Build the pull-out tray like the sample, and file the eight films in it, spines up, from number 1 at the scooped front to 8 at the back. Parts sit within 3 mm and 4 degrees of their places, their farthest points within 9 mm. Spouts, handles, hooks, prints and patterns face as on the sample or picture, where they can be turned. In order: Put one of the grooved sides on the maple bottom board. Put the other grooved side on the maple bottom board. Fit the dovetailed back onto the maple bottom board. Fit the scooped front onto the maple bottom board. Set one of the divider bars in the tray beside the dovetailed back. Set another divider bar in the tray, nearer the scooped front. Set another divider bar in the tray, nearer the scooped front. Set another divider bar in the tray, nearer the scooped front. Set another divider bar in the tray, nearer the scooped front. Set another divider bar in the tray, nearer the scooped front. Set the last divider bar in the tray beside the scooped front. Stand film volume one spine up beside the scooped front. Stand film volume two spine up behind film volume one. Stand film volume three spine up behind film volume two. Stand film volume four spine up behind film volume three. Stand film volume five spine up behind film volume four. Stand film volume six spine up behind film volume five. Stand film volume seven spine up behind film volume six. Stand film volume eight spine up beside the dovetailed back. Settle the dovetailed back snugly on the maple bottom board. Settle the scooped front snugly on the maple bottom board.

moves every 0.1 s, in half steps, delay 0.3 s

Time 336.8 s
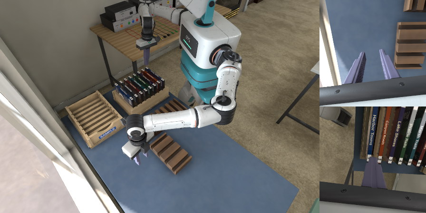C550 R478688499491599492425488435000e476628581 L477695335500600500565500576038e551623348

hold
R500500500
hold
hold
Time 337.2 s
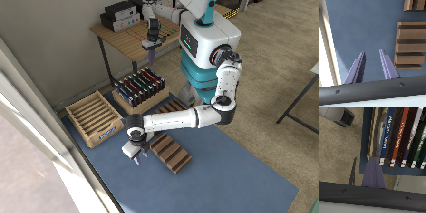C550 R482692503490599491425487435000e478630583 L477695335500600500565500576038e551623348

R498510499
R498522499
R497538498
R495548497500498500500
R493550495e499518497
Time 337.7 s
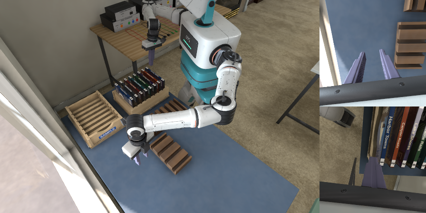C550 R482694503490599492425487435000e478631583 L477695335500600500565500576038e551623348

R496546495e498512499
R498538496
R497534498
R497530498
